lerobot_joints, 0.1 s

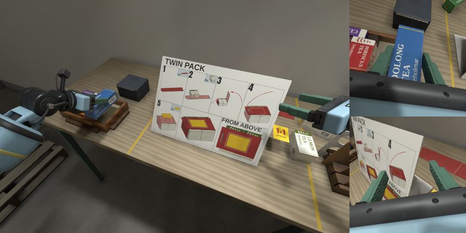R joints 22 56 12 128 -112 51 0, 504 -335 236, 82 44 -37, 48 -88 0, 79. L joints 58 44 -29 94 -126 52 2, 658 302 122, 75 -34 -57, -40 -92 2, 54. Torso joints 452. Base. Head 0 46. Camera 167 0 528, 70 0 -72, 0 -100 0
{"right_j1.pos": 22.0, "right_j2.pos": 56.3, "right_j3.pos": 12.3, "right_j4.pos": 127.8, "right_j5.pos": -111.8, "right_j6.pos": 50.9, "right_j7.pos": 0.1, "right_grip.pos": 72, "left_j1.pos": 58.1, "left_j2.pos": 44.0, "left_j3.pos": -28.9, "left_j4.pos": 93.9, "left_j5.pos": -125.8, "left_j6.pos": 52.0, "left_j7.pos": 1.7, "left_grip.pos": 49, "t1.pos": 451.9, "forward.pos": 0.0, "left.pos": 0.0, "turn_left.pos": 0.0, "pan.pos": 0.0, "tilt.pos": 45.9}

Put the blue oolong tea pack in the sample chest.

{"right_j1.pos": 21.9, "right_j2.pos": 56.3, "right_j3.pos": 12.4, "right_j4.pos": 127.8, "right_j5.pos": -111.8, "right_j6.pos": 50.9, "right_j7.pos": 0.1, "right_grip.pos": 72, "left_j1.pos": 58.0, "left_j2.pos": 43.6, "left_j3.pos": -29.0, "left_j4.pos": 93.9, "left_j5.pos": -127.2, "left_j6.pos": 52.0, "left_j7.pos": 2.9, "left_grip.pos": 46, "t1.pos": 452.0, "forward.pos": 0.2, "left.pos": 0.2, "turn_left.pos": 0.0, "pan.pos": -0.1, "tilt.pos": 46.0}
